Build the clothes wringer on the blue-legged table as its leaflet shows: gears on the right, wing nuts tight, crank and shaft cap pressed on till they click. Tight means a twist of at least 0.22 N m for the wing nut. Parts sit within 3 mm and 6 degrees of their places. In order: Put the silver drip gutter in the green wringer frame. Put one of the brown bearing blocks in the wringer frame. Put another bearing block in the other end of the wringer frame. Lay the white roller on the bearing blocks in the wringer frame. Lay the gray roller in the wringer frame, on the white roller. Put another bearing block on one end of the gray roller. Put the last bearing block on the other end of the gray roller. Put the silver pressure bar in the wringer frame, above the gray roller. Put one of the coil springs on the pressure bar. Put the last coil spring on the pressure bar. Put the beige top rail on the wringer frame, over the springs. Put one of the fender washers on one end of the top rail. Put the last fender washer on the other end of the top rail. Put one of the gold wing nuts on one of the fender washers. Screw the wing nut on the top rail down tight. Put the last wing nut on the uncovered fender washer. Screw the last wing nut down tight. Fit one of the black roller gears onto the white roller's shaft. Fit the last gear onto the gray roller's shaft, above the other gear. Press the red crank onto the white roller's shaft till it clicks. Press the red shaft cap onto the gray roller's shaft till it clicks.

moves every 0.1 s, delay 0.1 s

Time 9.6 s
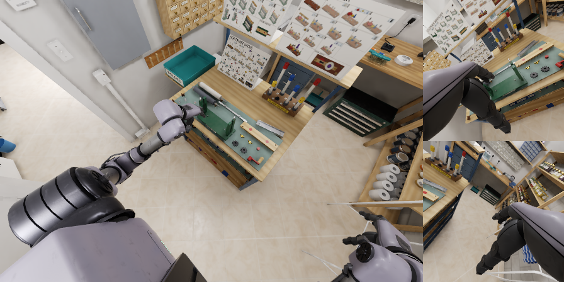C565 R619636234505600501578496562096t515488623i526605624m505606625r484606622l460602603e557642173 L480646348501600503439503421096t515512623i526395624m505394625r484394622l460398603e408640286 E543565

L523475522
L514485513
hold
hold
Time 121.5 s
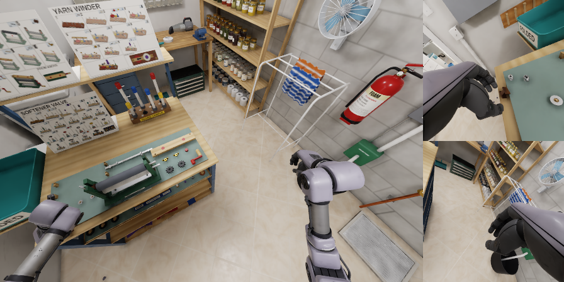C555 R589638314502600505514495599016t515531624i522563625m505562625r489540566l473538559e587644227 L329687260495599511574496568038t515479624i523426625m505427625r489460566l473462560e373617194 E500555

L492508492496498498500
hold
L500500500
hold
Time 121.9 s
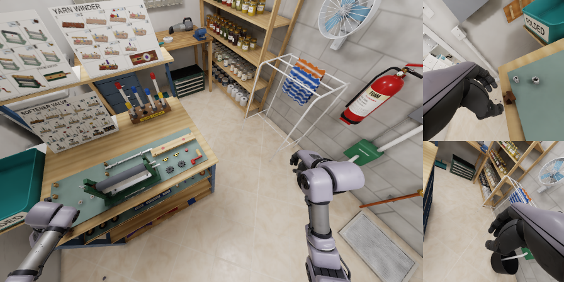C555 R589638314502600505514495599016t515531624i522563625m505562625r489540566l473538559e587644227 L326690256498600506572497570038t515479624i523426625m505427625r489460566l473462560e375620197 E500555

L497505501500500501500
L493514503500500503500
L492522505501500504500
L494524504501500504500
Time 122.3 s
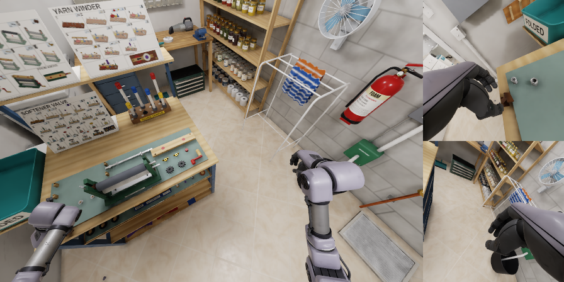C555 R589638314502600505514495599016t515531624i522563625m505562625r489540566l473538559e587644227 L323694257496600506572499570038t515479624i523426625m505427625r489460566l473462560e378623199 E500555

L496523502
L498522501500500502500
L500516501
L500508500
